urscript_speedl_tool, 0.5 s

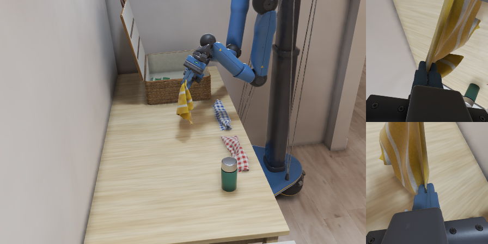R -39 757 1558, -54 70 -47, -84 -48 25, 3. L -33 665 1449, -53 72 -45, 84 50 -20, 6. Base. Camera 926, -3 52 86, 100 6 0

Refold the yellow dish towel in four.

speedl(in_tool([-0.003, -0.016, 0.009, 0.01, 0.01, 0.03]), a=5) # right
rq_move(255) # right
speedl(in_tool([0.003, 0.012, 0.004, -0.02, -0.02, 0.02]), a=5) # left
rq_move(242) # left
set_base([0.000, 0.000, 0.000])
